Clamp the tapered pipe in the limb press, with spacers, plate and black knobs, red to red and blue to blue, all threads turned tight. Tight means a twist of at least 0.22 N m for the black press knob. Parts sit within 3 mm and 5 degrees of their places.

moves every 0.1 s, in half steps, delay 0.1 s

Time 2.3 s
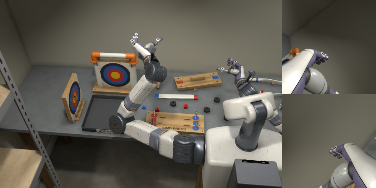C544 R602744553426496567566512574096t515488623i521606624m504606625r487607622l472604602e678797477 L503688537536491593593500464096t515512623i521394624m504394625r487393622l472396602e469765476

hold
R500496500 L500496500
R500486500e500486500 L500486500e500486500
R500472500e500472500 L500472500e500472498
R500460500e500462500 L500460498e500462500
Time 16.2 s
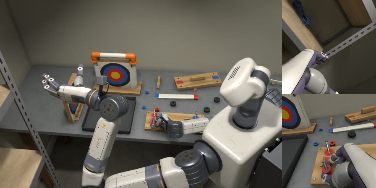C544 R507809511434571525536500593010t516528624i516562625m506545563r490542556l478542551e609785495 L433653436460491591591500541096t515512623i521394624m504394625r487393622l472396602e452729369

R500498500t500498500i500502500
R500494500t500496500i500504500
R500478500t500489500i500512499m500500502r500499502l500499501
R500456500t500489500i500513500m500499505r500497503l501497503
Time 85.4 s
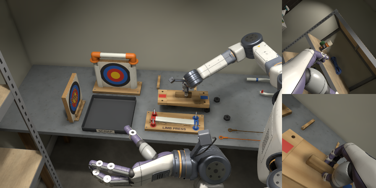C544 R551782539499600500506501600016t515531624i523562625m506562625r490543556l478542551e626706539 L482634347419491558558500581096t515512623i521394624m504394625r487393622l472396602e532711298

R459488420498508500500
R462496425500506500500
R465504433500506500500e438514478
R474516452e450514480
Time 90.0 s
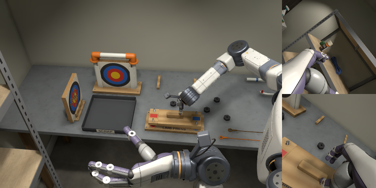C544 R544787519488599500506500600050t515514625i524580625m507579625r490541559l478540554e611713534 L481635346419491558559500581096t515512623i521394624m504394625r487393622l472396602e532711298

R590500554501482542500t500499500m500501500r500500504l500500503
R592516556500480538500r500500502l500500502
R590524556498480535500r500500502l500500502
R590528556498480525500
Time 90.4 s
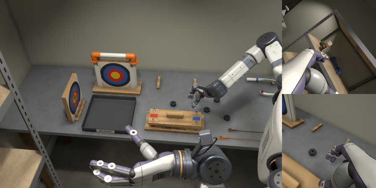C544 R562787531460592497492500600055t515512625i524581625m507582625r490541564l478540558e645707539 L482634347419491558559500581096t515512623i521394624m504394625r487393622l472396602e532711298

R590530558498480514500r500500502
R586530557499480504500
R582530556501480494500
R578530554504482485500
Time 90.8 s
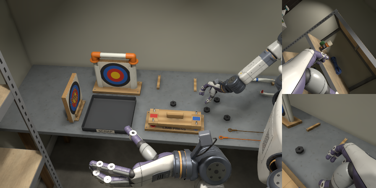C544 R581794543454588489477500597055t515512625i524581625m507582625r490541566l478539559e667697535 L482634346419491558559500581096t515512623i521394624m504394625r487393622l472396602e532711298

R573528553507482483500
R567530548507484481500
R562530543507486483500
R545530529506490487500
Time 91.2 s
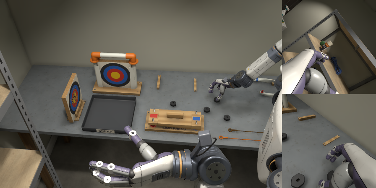C544 R597800554467594488464500593055t515512625i524581625m507582625r490541566l478539559e673692533 L482634346419491558558500581096t515512623i521394624m504394625r487393622l472396602e532711298

R529526520505492491500
R511514508501496496500
hold
hold
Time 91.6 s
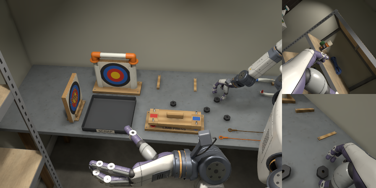C544 R603805558473596488460500591055t515512625i524581625m507582625r490541566l478539559e673692533 L482634347419491558558500581096t515512623i521394624m504394625r487393622l472396602e532711298

R496512501t500505500i500495500m500495500
R496526501
R496532499i500495500m500495500
R496528499500502498500t500504500i500495500m500495500
